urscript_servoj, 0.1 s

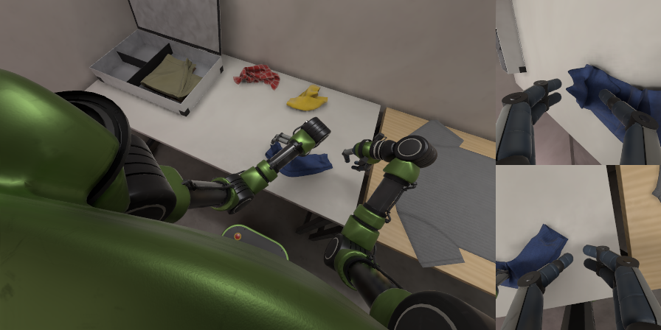R joints 6 13 111 43 -106 109, 557 -198 128, 18 0 -98, -17 -98 -3, 14, tips 0 -16 146, 12 15 146, -12 15 146. L joints -28 20 87 -6 -108 105, 547 93 54, 14 70 -70, -13 -68 -72, 56, tips 0 40 145, 12 -33 147, -12 -33 146. Torso joints 598. Base. Head 26 64. Camera 89 26 782, 39 19 -90, 44 -90 0
servoj([0.1085, 0.2300, 1.9456, 0.7478, -1.8459, 1.9090]) # right
rq_move(226) # right
set_thumb([0.000, -0.016, 0.146]) # right
set_index([0.012, 0.015, 0.146]) # right
set_middle([-0.012, 0.015, 0.146]) # right
servoj([-0.4888, 0.3450, 1.5166, -0.1020, -1.8857, 1.8362]) # left
rq_move(142) # left
set_thumb([0.000, 0.040, 0.145]) # left
set_index([0.012, -0.033, 0.147]) # left
set_middle([-0.012, -0.033, 0.146]) # left
set_torso([0.598])
set_base([0.000, 0.000, 0.0000])
set_head([0.4539, 1.1241])

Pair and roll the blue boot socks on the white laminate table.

servoj([0.1085, 0.2296, 1.9474, 0.7479, -1.8466, 1.9095]) # right
servoj([-0.4187, 0.3505, 1.6079, 0.0693, -1.9317, 1.8392]) # left
rq_move(143) # left
set_thumb([0.000, 0.038, 0.145]) # left
set_base([0.000, 0.000, -0.0003])
